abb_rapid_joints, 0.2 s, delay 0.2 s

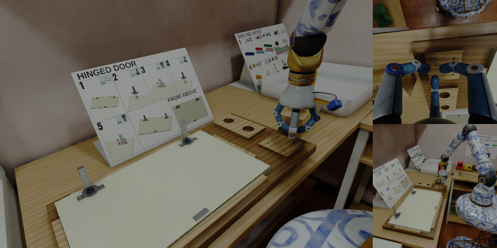R joints 45 33 1 111 -1 36 -96, 372 -302 66, 0 0 -100, 60 80 0, 21, tips 0 -18 133, 16 9 132, -16 9 132. Torso joints 516. Base. Camera 136 256 416, 69 -54 -48, -65 -76 -9
MoveAbsJ [44.6,33.0,0.8,110.9,-1.0,36.0,-96.0], vmax, fine, tool0;
g_MoveTo 20.6;
Set_thumb [0.0,-18.3,132.7];
Set_index [15.6,9.4,132.3];
Set_middle [-15.9,9.4,132.2];
Set_torso [515.5];
Set_base [0.0,0.0,0.0];

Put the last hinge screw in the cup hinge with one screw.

MoveAbsJ [45.1,36.5,0.7,111.6,-1.4,31.5,-96.2], vmax, fine, tool0;
g_MoveTo 20.4;
Set_thumb [0.0,-18.2,132.7];
Set_index [15.7,9.5,132.3];
Set_middle [-15.9,9.5,132.2];
